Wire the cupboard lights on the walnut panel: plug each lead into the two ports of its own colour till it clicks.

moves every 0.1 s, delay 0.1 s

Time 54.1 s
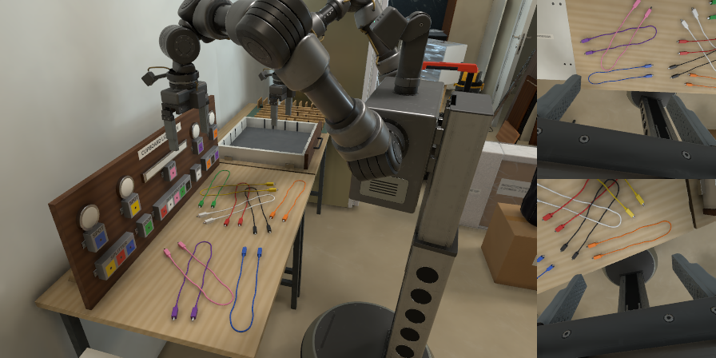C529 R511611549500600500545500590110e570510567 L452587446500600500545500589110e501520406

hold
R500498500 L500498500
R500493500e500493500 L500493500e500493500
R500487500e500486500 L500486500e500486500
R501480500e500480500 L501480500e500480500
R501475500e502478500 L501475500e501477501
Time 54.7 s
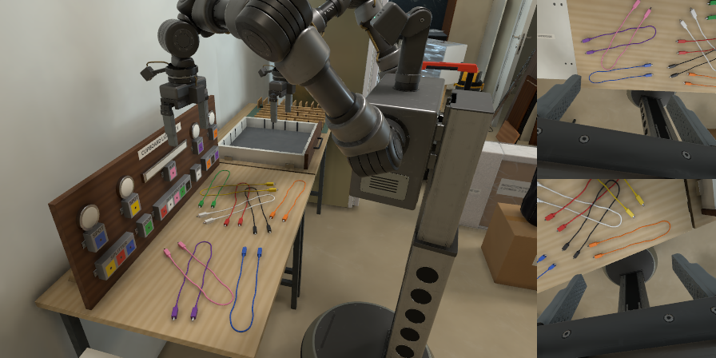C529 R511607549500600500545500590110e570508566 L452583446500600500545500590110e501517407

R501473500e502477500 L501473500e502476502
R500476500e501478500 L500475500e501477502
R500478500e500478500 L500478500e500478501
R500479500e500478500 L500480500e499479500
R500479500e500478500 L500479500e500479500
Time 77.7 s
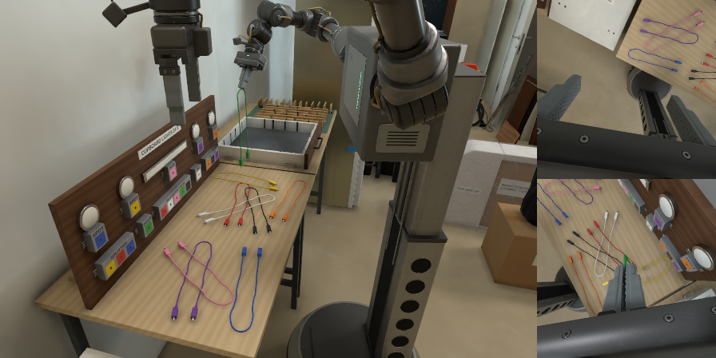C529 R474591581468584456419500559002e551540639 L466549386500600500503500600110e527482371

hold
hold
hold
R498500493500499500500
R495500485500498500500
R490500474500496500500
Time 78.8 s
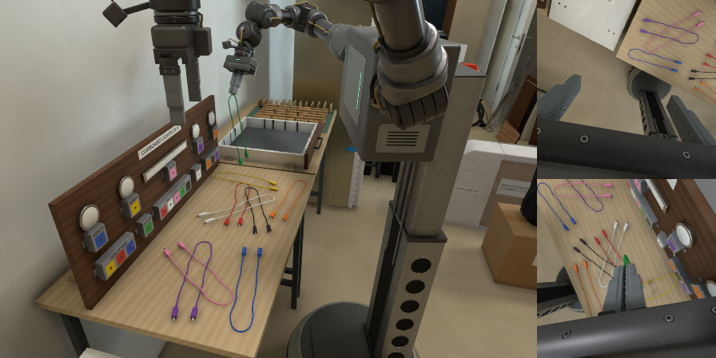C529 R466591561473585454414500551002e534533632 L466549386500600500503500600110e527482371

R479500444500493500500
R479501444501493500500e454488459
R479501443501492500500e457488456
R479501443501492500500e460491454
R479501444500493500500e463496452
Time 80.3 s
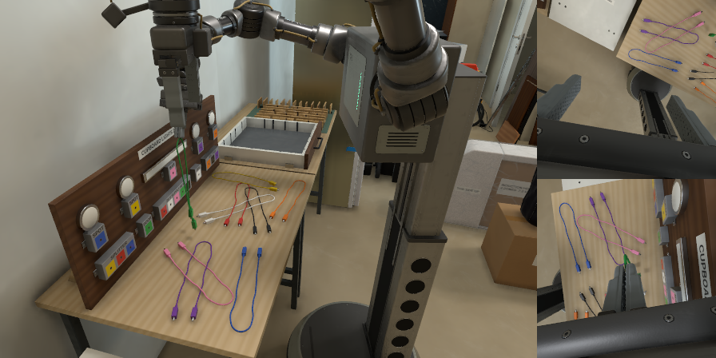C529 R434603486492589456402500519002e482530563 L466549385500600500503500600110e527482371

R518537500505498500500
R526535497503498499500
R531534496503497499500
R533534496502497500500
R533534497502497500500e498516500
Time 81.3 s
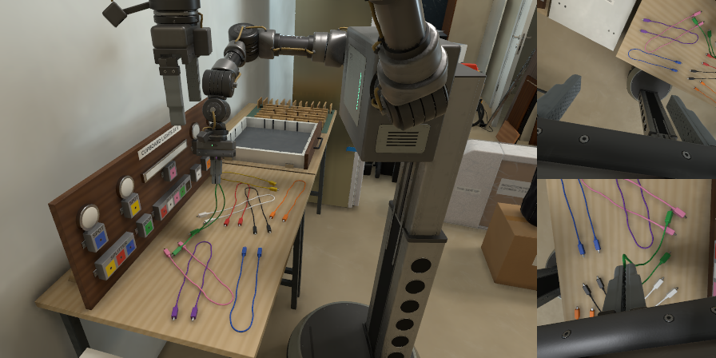C529 R461640482496594466401500511002e479548560 L466549386500600500503500600110e527482371

R533533496503498500500
R534532496503498499500e500520485
R534532496504498499500e500519482 Le500500500
R533531495504498500500e501521481
R534533495504498500500e502525481
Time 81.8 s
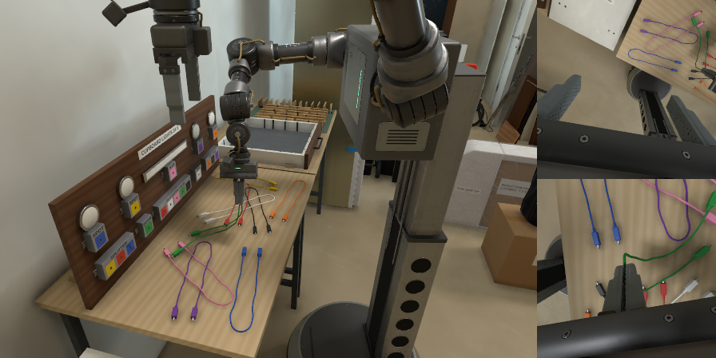C529 R478656480498596471400500507002e479559553 L466549386500600500503500600110e527481370

R533531495503498500500e504525479
R533532497503499500500
R533532497504499500500
R534532496504498500500
R532530495503498500500
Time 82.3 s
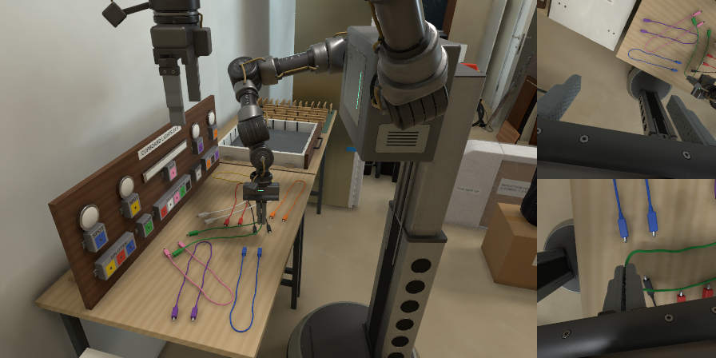C529 R495673477499597478400500504002e481573543 L466549386500600500503500600110e527482371

R529528496503498500500
R522521497
R516515499502499500500e506511487
R508507500
hold
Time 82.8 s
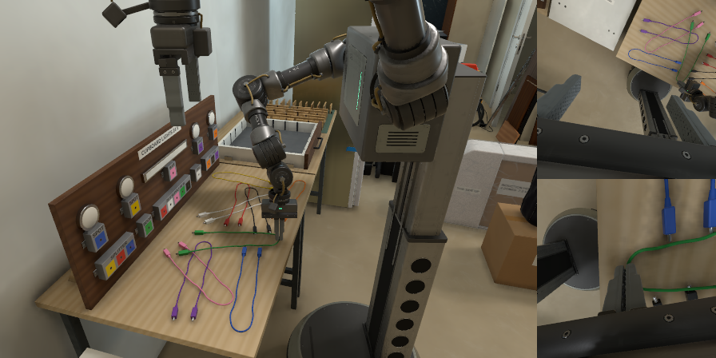C529 R508686475500598482400500501002e485585535 L466549386500600500503500600110e527482371

R500500500
hold
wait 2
R500500500500500500520
hold
hold
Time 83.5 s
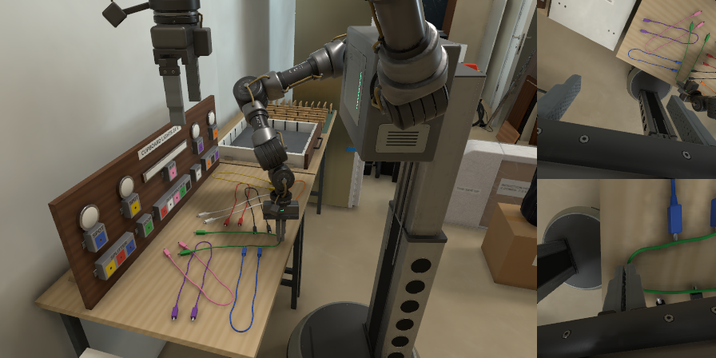C529 R509687475500598483400500501002e485585534 L466549386500600500503500600110e527482371

hold
hold
hold
R500498500
R500491500499500500500
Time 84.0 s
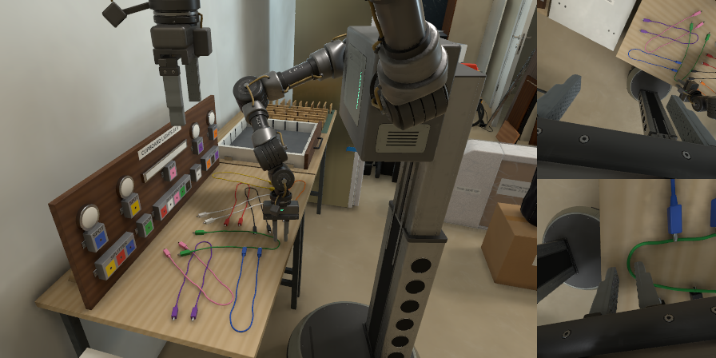C529 R509687475500598483400500501022e485585534 L466549386500600500503500600110e527482371

R500483500497500500508
R500471501496500500500
R500463501495500500510
R500466500495500500500e492476511
R501476499496500500500
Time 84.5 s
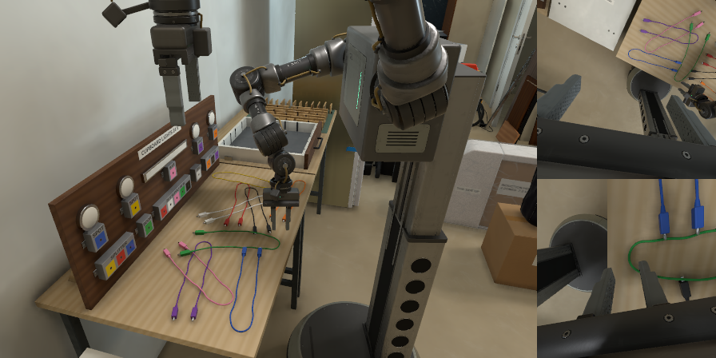C529 R509674475500597477400500501032e482578538 L466549386500600500503500600110e527482371

R501487500
hold
hold
hold
R494500504499502500500
R488499509498505500500
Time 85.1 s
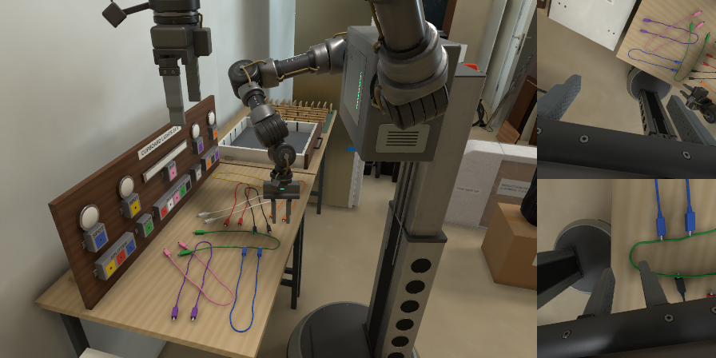C529 R509669475500597474400500501032e481573540 L466549386500600500503500600110e527482371

R478498516497510500500
R469498522496514500500
R460498527495517501500
R455498531494519502500e504498552
R454497532494519502500e506496551
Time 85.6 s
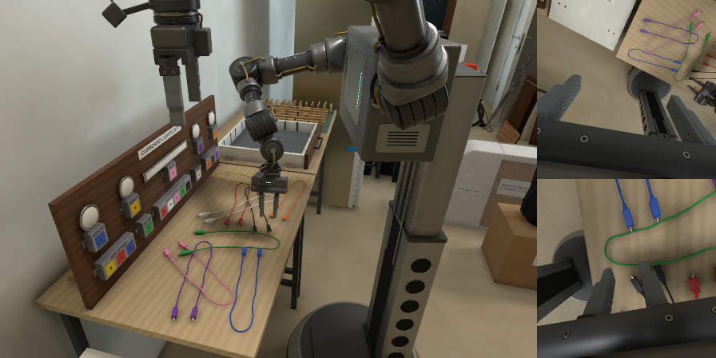C529 R496668483494595469402500520032e481573557 L466549386500600500503500600110e527482371

R454497533494520502500e509497548
R455497531494520502500e510497543
R453497532494520503500
R454497532495519504500
R453497533495520504500
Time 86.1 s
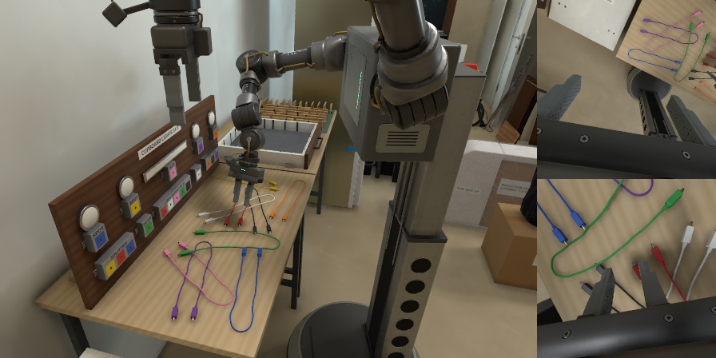C529 R473667500479591464415501552032e486572580 L466549386500600500503500600110e527482371

R454497531495520504500
R455498531495519505500e510501521
R460506525497516504500
R468515517498513503500
R480520508
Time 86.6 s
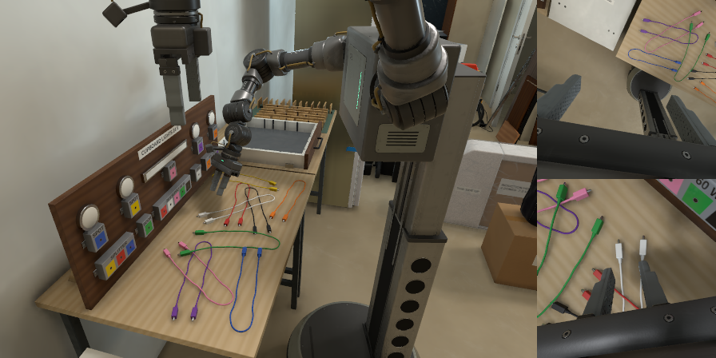C529 R451667517461586468437500577032e492573592 L466549386500600500503500600110e527482371

R491519502499503501500
R498512499
R500504499500500501500
hold
hold
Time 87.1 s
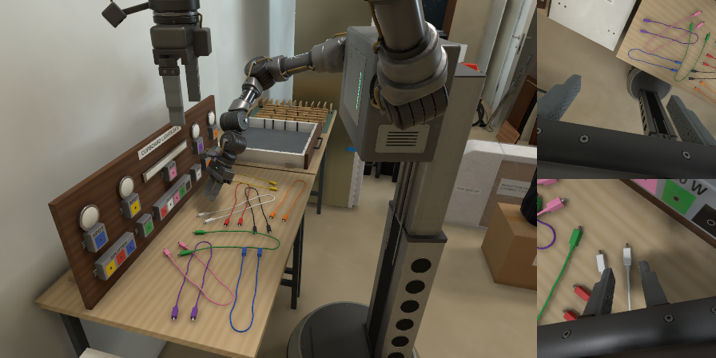C529 R445674519457585469442500582032e493579590 L466549386500600500503500600110e527482371

hold
R499505498501503498500
R498510497503506496500
R496516494504509494500
R493519493504511494500e490508469
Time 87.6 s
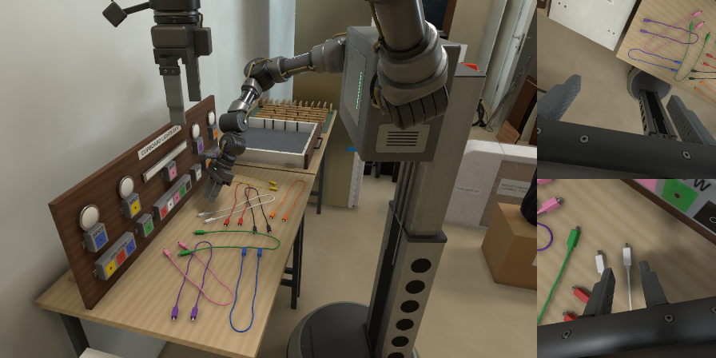C529 R445676518458586472445500584032e492580587 L466549386500600500503500600110e527482371

R492522493503509495500
R492523495502505497500
R493521496501503498500
R494516497
R496509499
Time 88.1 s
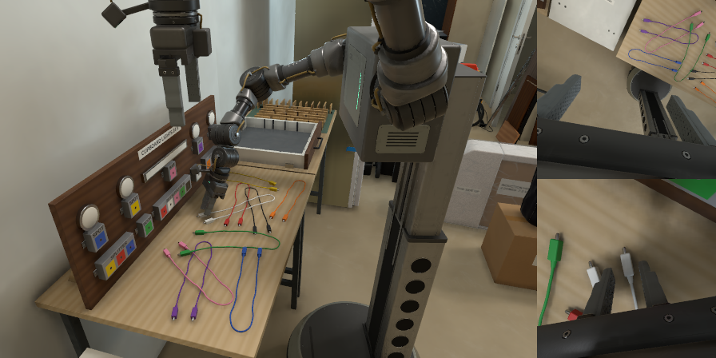C529 R441687515462591481456500590032e489586575 L466549386500600500503500600110e527482371

R499504500
hold
R501500499500500501468
hold
hold
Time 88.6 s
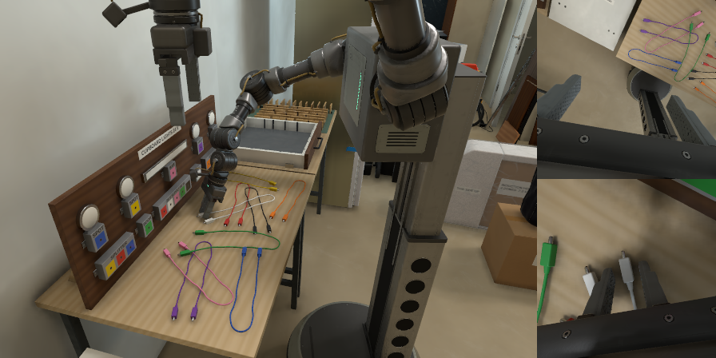C529 R440689515462590481457500590032e489588573 L466549386500600500503500600110e527482371

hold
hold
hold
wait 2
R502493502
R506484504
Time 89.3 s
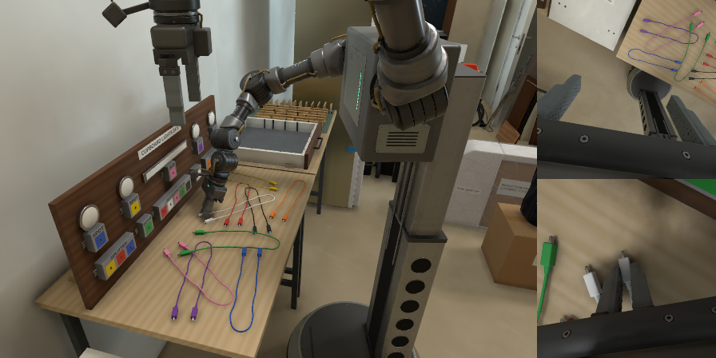C529 R440689514461590481457500590012e489588573 L466549386500600500503500600110e527482371

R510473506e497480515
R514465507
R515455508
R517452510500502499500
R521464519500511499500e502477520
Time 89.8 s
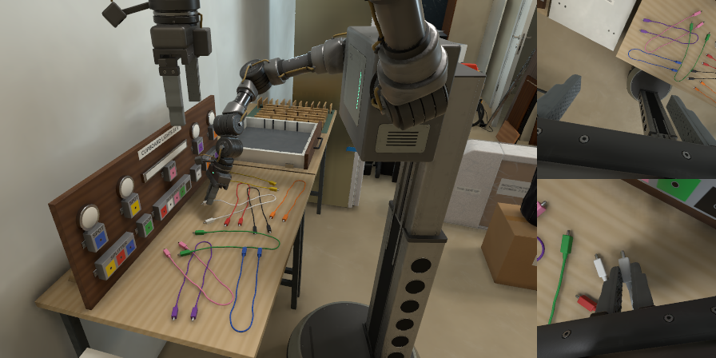C529 R445675517461590481457500590013e489579582 L466549386500600500503500600110e527482371

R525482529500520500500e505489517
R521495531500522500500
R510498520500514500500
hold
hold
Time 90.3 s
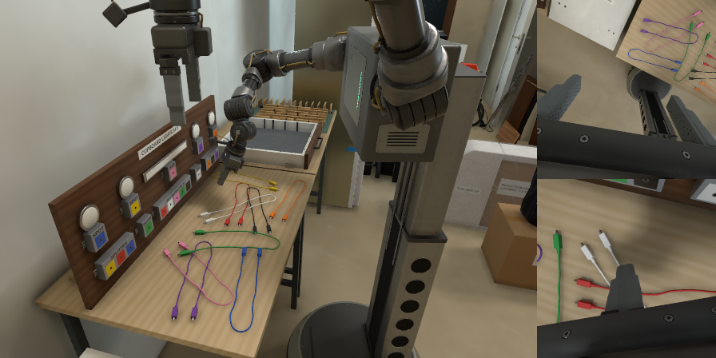C529 R455664529457590491481500598000e491573590 L466549386500600500503500600110e527482371

hold
R500492500500500500516
R501485500500500500532
R500481501
R501483500
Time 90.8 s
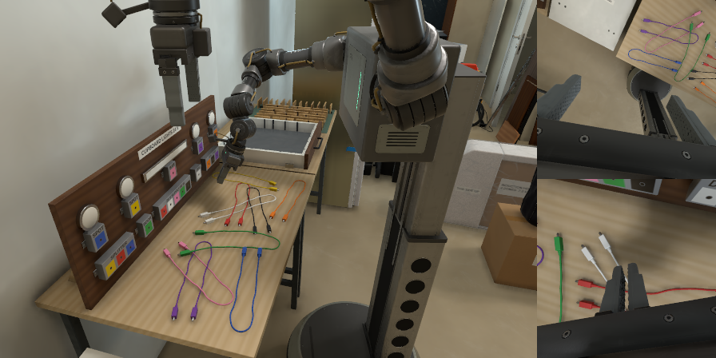C529 R455661529457590492482500598013e491571591 L466549386500600500503500600110e527482371

R500489500
hold
hold
hold
hold
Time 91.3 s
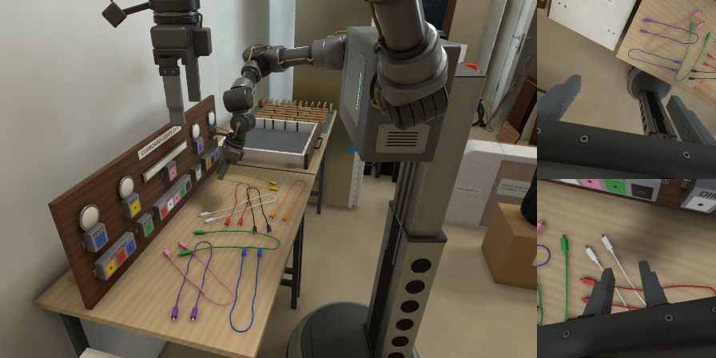C529 R455657529458590492482500598032e490568591 L466549386500600500503500600110e527482371

R500502498500497501500
R498504494500493501500
R496508490500488502500
R493512486499483503500
R489515484498479503500e505510505
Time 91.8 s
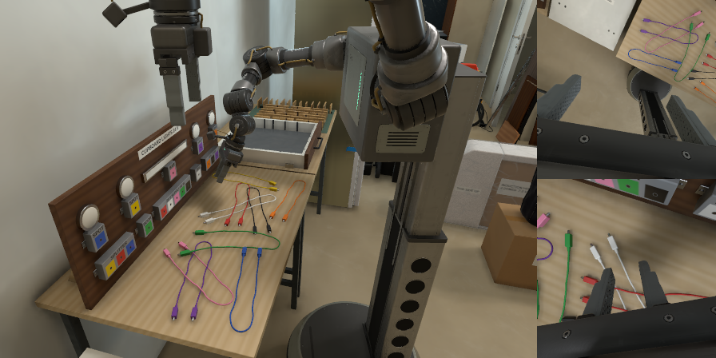C529 R454659526457589487470500595032e491570591 L466549386500600500503500600110e527482371

R485518483498477504500e504511503
R485522486498482503500e502514497
R489527490499489502500e502518494
R493524494499495501500e501516493
R497518497
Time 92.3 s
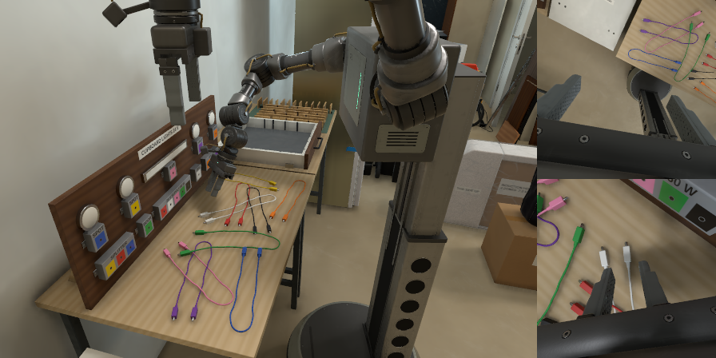C529 R447671519459587473444500583032e492577591 L466549386500600500503500600110e527482371

R498509499
hold
hold
hold
hold
R499505498501502499500
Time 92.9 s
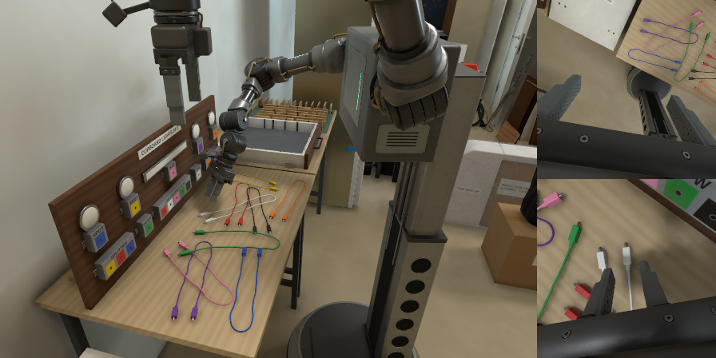C529 R446674519459587472443500582032e493580589 L466549386500600500503500600110e527482371

R497510497502505497500
R495517495502507496500
R493521494503507496500
R493524494502505496500
R492522494501503498500
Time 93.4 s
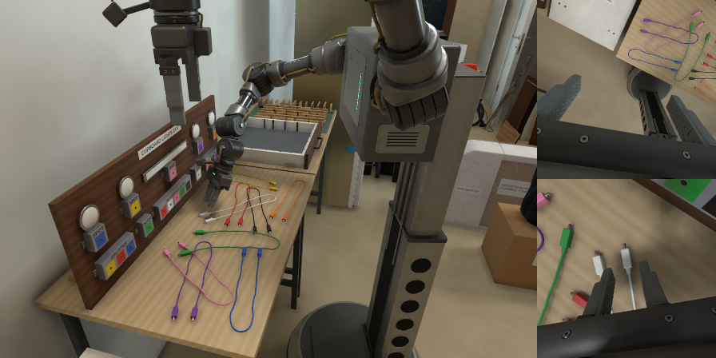C529 R444680517461590478450500587032e491584582 L466549386500600500503500600110e527482371

R493519496e499510484
R495515497
R497508499
hold
hold
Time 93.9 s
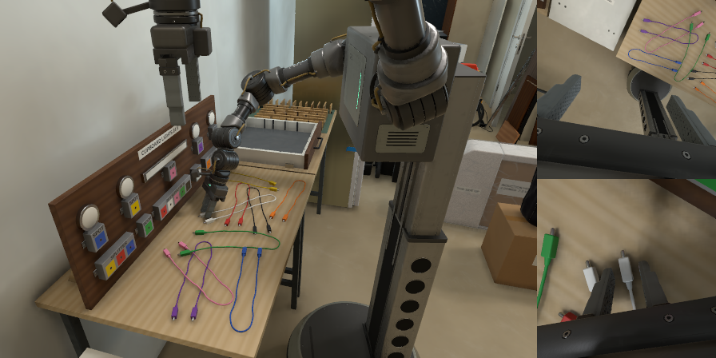C529 R441689515463590479452500588032e490589575 L466549386500600500503500600110e527482371

R500500500500500500468
hold
hold
hold
hold
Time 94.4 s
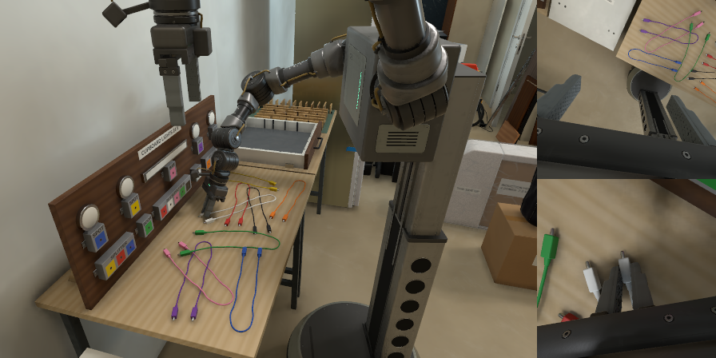C529 R441689515463590479452500588012e490589575 L466549386500600500503500600110e527482371

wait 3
R503492502
R506484503
R510473506
R514464508
R515454509500501500500e498470522
